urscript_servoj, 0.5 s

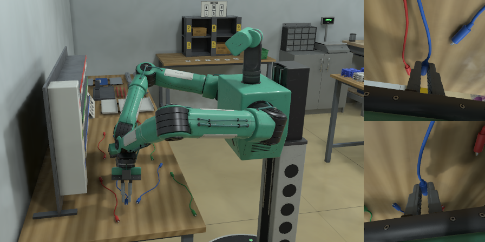R joints 102 20 -122 96 -95 83 -26, 604 -156 47, 11 -41 -91, 98 19 4, 12. L joints 104 20 -125 97 -91 80 -21, 593 162 48, 8 39 -92, -99 10 -4, 12. Torso joints 565. Base. Camera 631 1466 822, -18 -93 -33, -98 19 0
servoj([1.7720, 0.3532, -2.1246, 1.6696, -1.6614, 1.4454, -0.4512]) # right
rq_move(228) # right
servoj([1.8168, 0.3566, -2.1773, 1.6953, -1.5923, 1.3943, -0.3682]) # left
rq_move(228) # left
set_torso([0.565])
set_base([0.000, 0.000, 0.0000])

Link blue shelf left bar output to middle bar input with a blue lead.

servoj([1.9284, 0.6351, -2.1870, 1.8979, -1.8928, 1.2261, -0.8853]) # right
rq_move(254) # right
servoj([1.8981, 0.2619, -2.1137, 1.7482, -1.7353, 1.2764, -0.6379]) # left
rq_move(255) # left
set_torso([0.562])
set_base([0.000, 0.000, 0.0003])
